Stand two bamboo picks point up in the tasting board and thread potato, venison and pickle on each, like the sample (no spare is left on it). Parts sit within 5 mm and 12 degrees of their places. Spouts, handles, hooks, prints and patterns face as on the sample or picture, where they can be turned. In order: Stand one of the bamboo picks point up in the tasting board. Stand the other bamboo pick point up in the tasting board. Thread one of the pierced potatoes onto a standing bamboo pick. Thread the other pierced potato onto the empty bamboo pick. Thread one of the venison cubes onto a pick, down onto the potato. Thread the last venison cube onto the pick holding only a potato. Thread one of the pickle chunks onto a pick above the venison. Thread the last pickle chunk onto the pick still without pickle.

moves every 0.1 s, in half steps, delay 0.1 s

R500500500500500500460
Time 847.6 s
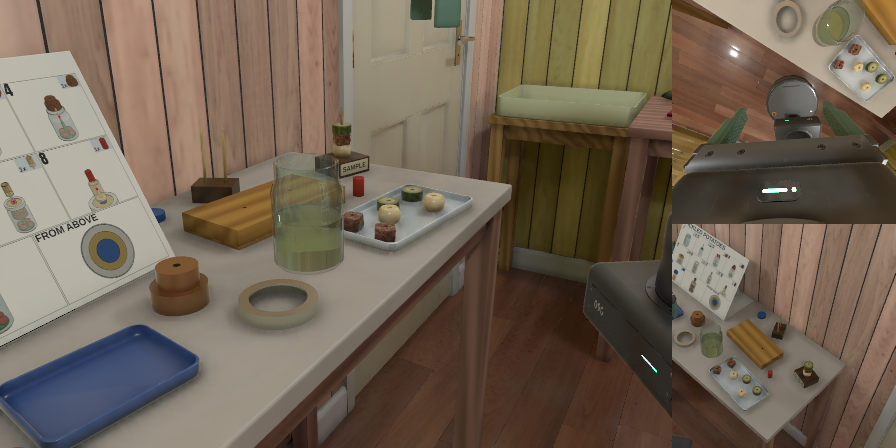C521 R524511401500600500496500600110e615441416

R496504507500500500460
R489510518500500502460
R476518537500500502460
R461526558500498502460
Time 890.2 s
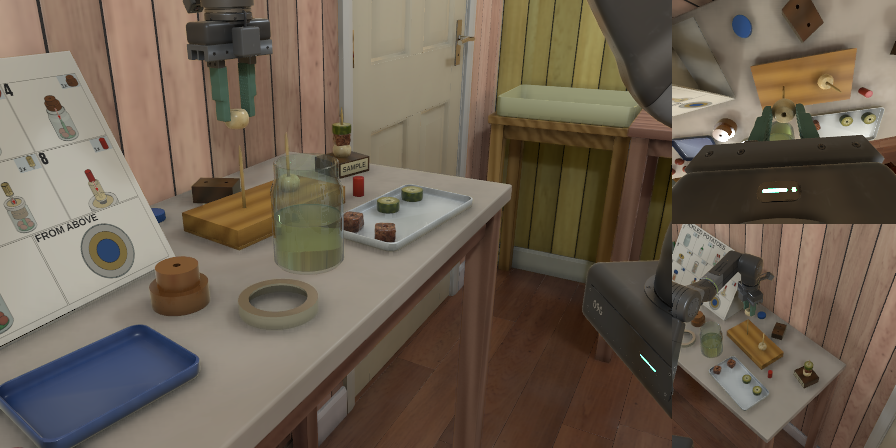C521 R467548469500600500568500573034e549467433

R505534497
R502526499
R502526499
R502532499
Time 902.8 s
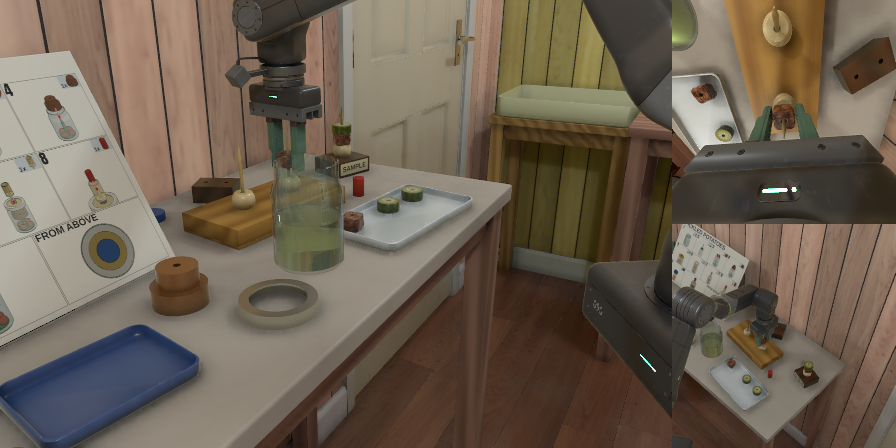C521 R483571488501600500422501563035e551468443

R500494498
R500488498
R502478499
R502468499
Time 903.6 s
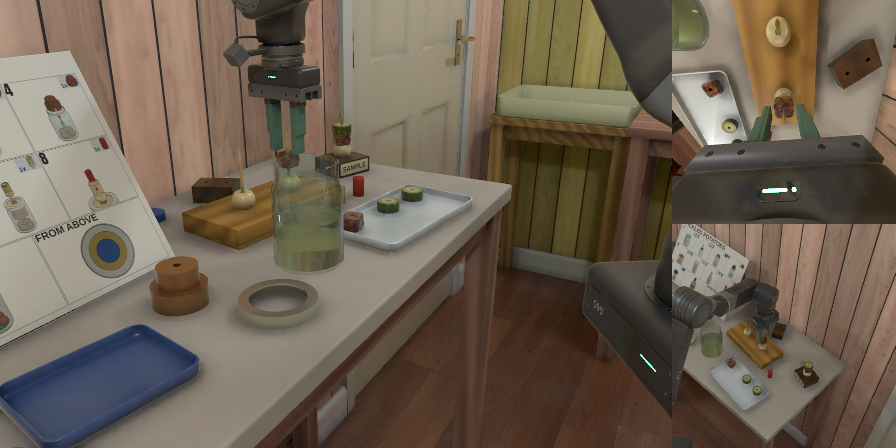C521 R483564488501600500422501563035e553466443

hold
hold
R502498499500500502480
hold
R502498499500500500500
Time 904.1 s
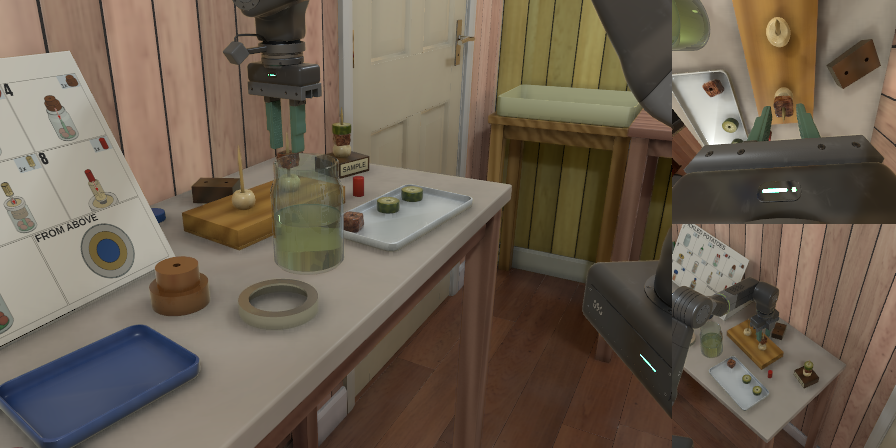C521 R483563488500600500422500563035e553466443

hold
hold
hold
R502502499
R502510499
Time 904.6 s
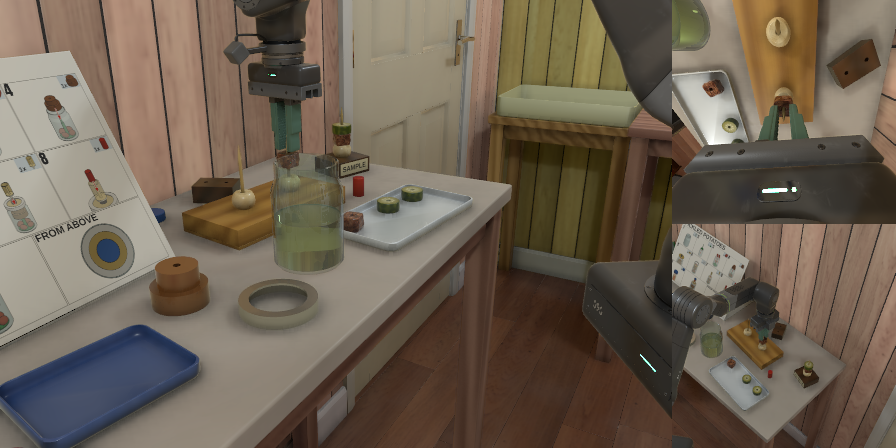C521 R483563488500600500422500563015e553466443

R502518499
R500522498
R503528497
R503524497
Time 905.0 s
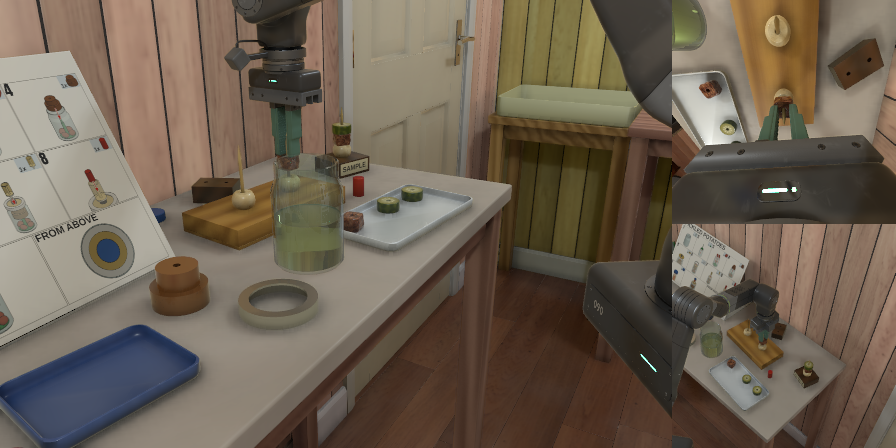C521 R483566488500600500422500563015e552467443

R502518499
hold
hold
hold
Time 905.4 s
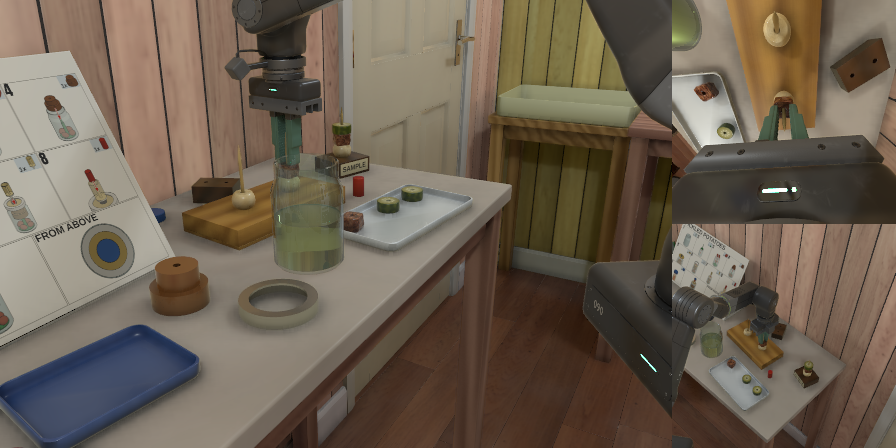C521 R483569488500600500422500563015e551468443

R503494497500500500526
R503478497
R502448499
R505428497
R508422494500496500500
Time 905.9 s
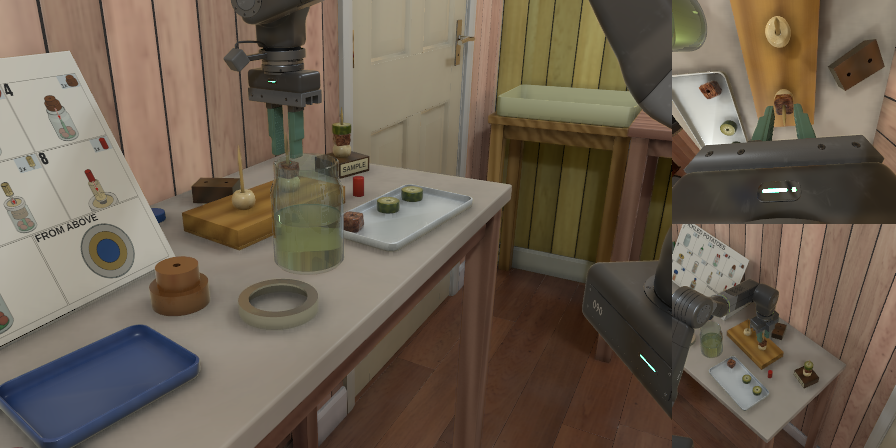C521 R483564488500600500422500563039e553466443

R514432485500492500500
R531456466500490500500
R546482449500490500500
R557512438500488500500
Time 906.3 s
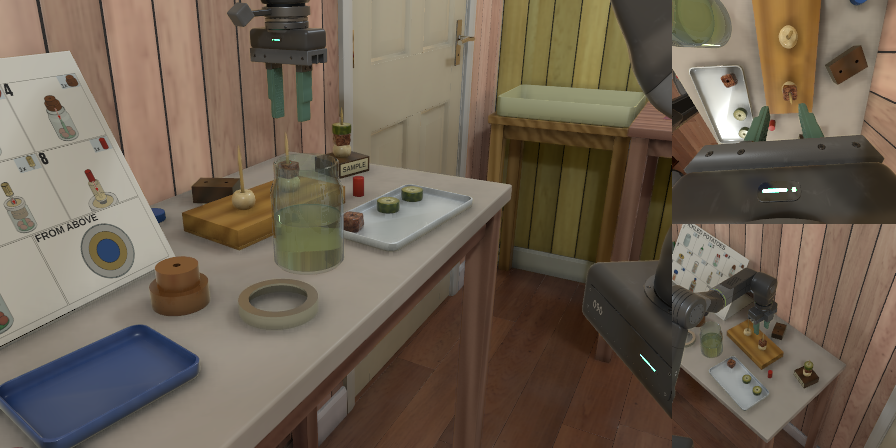C521 R486550485500600500419500559041e560460439

R560536434500486500500
R559552436500486500500
R553562443500486500500
R545566451500486500500
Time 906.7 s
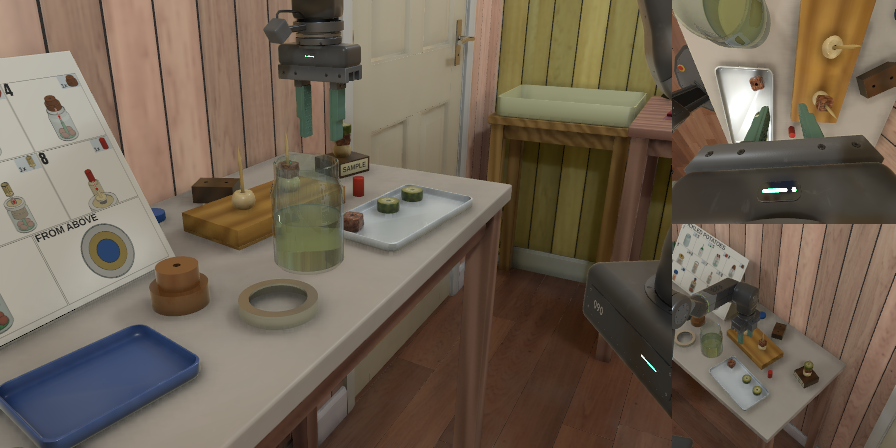C521 R498557471500600500414500551041e569453432

R539564460500488500500
R528556472500490500500
R516546483500492500500
R508532492500494500500
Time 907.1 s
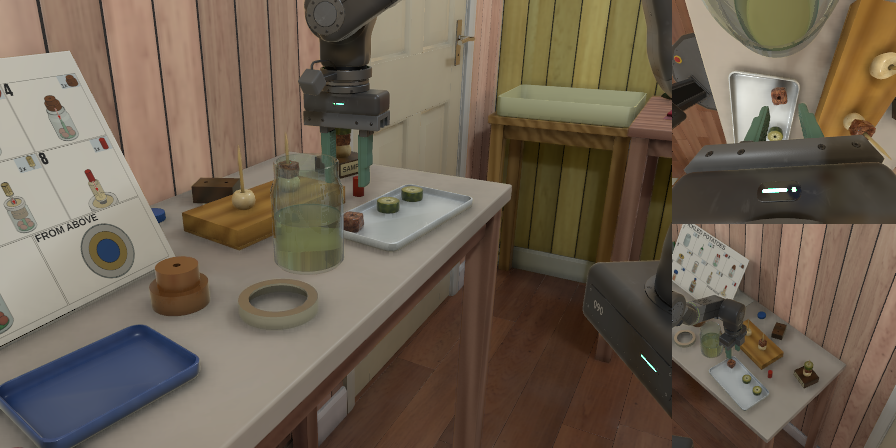C521 R506571462500600500409500542041e569453429

R505520495
R502508499500498500500
hold
hold
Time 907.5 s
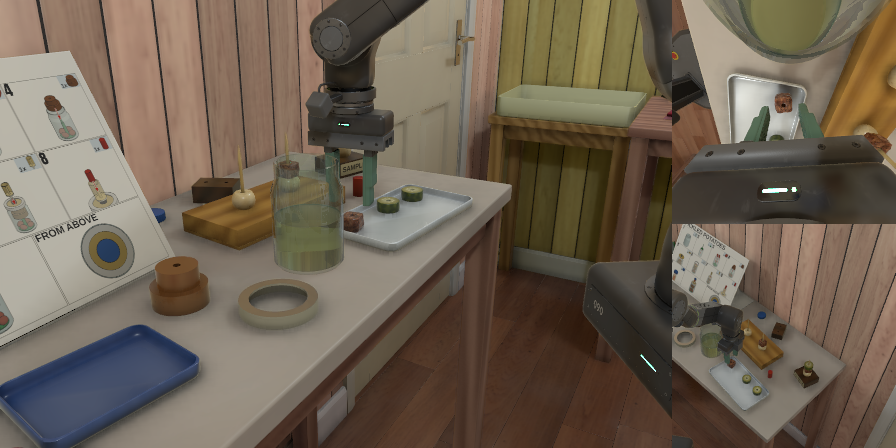C521 R507576461500600500408500539041e567454430

hold
R502500499
hold
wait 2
R502506499
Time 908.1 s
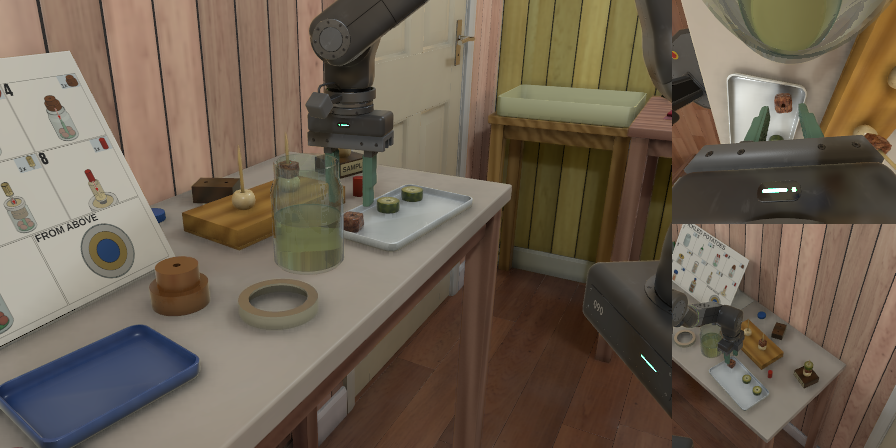C521 R507576461500600500408500539041e567454430

R504516499
R504524501
R502528500500498500500
R502524499
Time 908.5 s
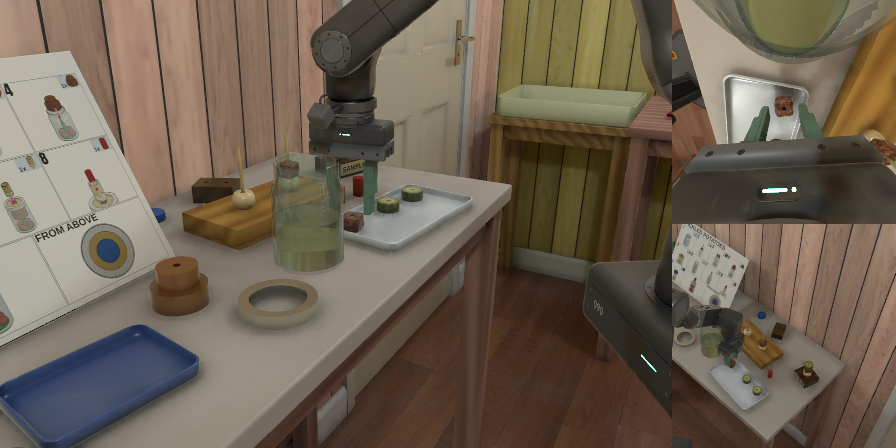C521 R507580462500600500408500539041e565455430

R500514498
hold
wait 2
R502498499500500500497
hold
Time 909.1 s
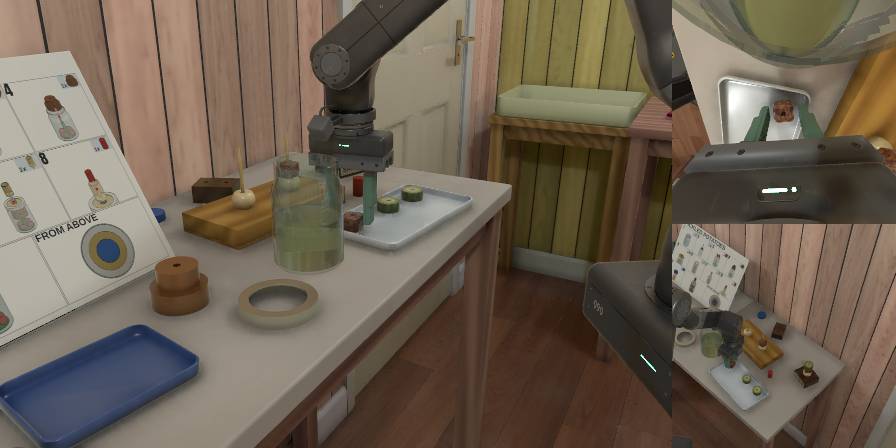C521 R507583461500600500408500538041e562457431

hold
R502500500500500500497
hold
R502498499500500500497
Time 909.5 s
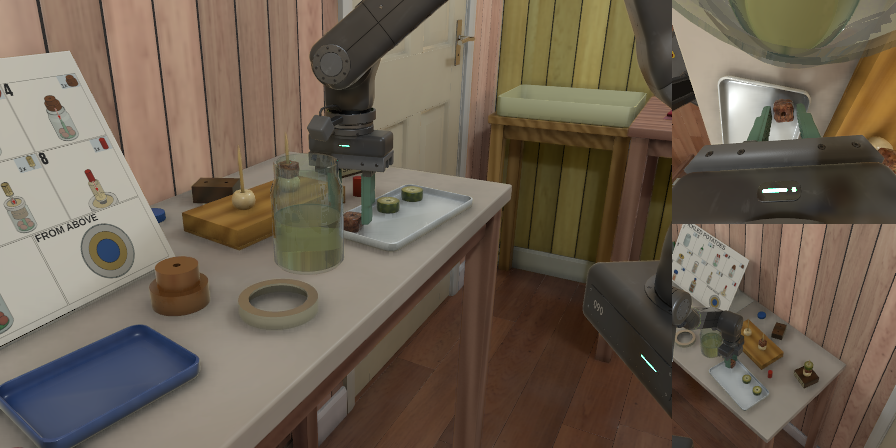C521 R507583462500600500408500538036e562457431

R502498499
R502498499500500500497
hold
R502498499500500502497
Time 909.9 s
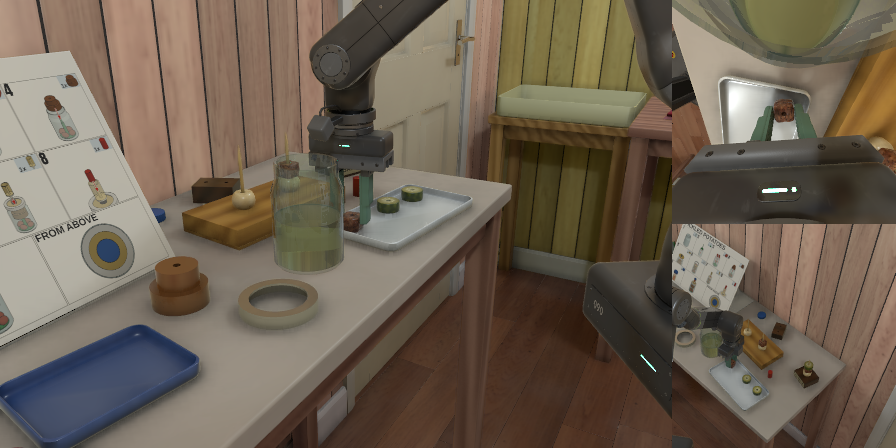C521 R507583461501600500408501538030e562457431

hold
hold
R502492500500500500497
R502480500
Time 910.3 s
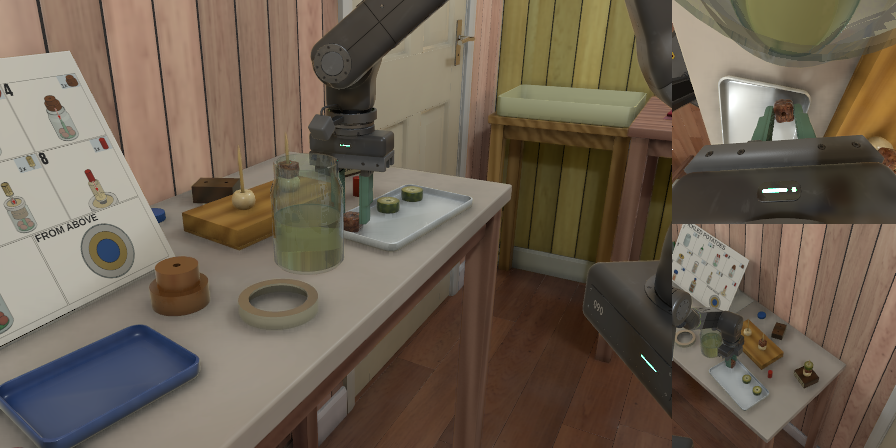C521 R507583461500600500408500538028e562457431

R496460499500502500500
R487438501500506500500
R473424501500510500500
R453422505500512500500
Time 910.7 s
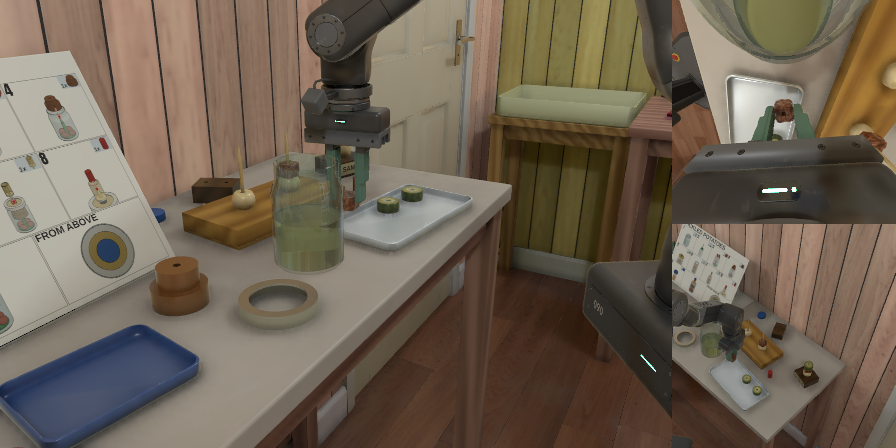C521 R505573462500600499409500541027e567454430

R438426507500514500500
R430434507500514500500
R424438508500514500500
R419442509500514500500
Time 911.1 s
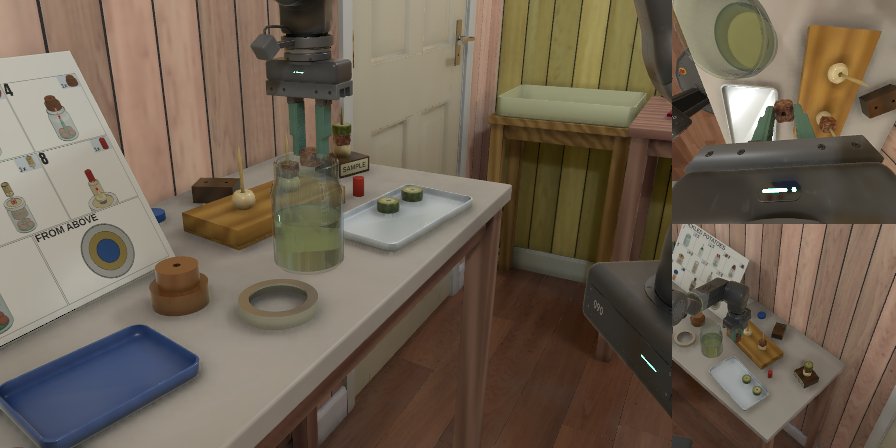C521 R491557464500600500414500550027e566455429

R424448508500514500500
R428454507500514500500
R436464507502512500500
R447476507501508502500
